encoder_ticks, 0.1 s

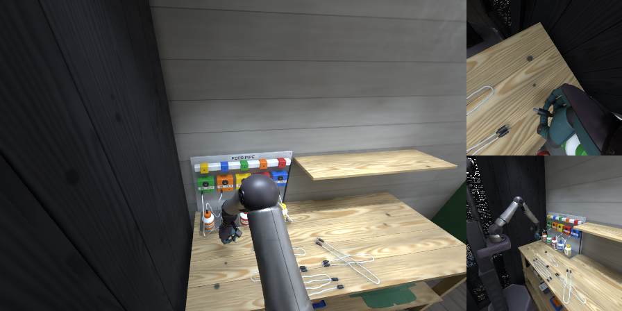R joints -8 49 3 91 3 36 -98, 547 71 151, 20 -51 -83, -19 82 -55, 1, tips 17 35 106, 19 57 108, 6 45 63, -10 43 56, -22 42 51. Torso joints 835. Base. Camera 34 143 929, 87 -11 -47, -13 -99 0
1955,2609,2084,3089,2081,2455,936,1,17,35,106,19,57,108,6,45,63,-10,43,56,-22,42,51,835,0,0,2048

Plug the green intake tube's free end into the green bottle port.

1961,2567,2083,3126,2103,2339,968,0,20,55,93,23,37,93,6,45,63,-10,43,56,-21,41,51,835,0,0,2048
